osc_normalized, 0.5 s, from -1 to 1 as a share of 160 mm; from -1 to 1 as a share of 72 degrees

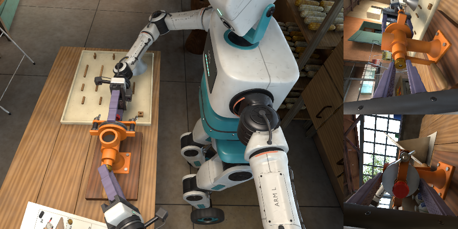R 444 134 159, 2 100 0, 0 0 -100, 88. L 447 291 159, 46 -87 -17, -34 0 -94, 27. Base. Camera 305 578 835, -6 -59 -80, -100 2 6

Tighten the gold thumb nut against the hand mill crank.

[0.000, 0.000, 0.000, 0.000, 0.000, 0.000, -0.22, 0.000, -0.001, 0.005, -0.004, -0.467, -0.006, 1.00, 0.000, 0.000, 0.000]
